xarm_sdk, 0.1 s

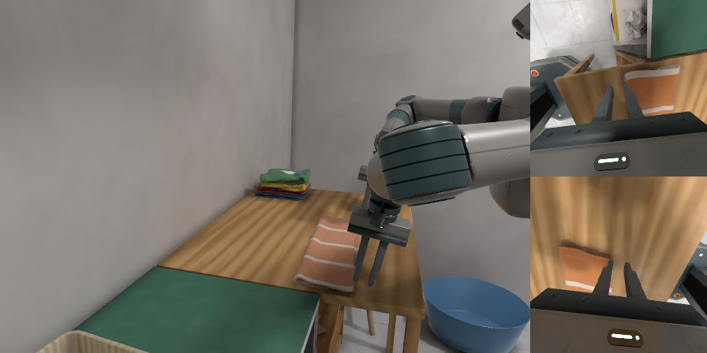R 446 -243 795, 16 10 -98, -99 0 -16, 26. L 429 213 795, 16 -10 -98, 99 1 16, 24. Base. Camera 403 1108 1254, 29 -93 -24, -95 -30 1
right.set_servo_cartesian([445.6, -243.0, 795.0, -170.8, 5.7, -89.1])
right.set_gripper_position(172)
left.set_servo_cartesian([429.2, 212.6, 795.2, 170.6, 6.0, 89.7])
left.set_gripper_position(162)
base.move(0.0, 0.0, 0.0)

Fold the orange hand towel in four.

right.set_servo_cartesian([436.0, -240.0, 810.8, -174.7, 5.1, -88.2])
left.set_servo_cartesian([421.3, 211.7, 811.8, 174.4, 5.4, 89.0])
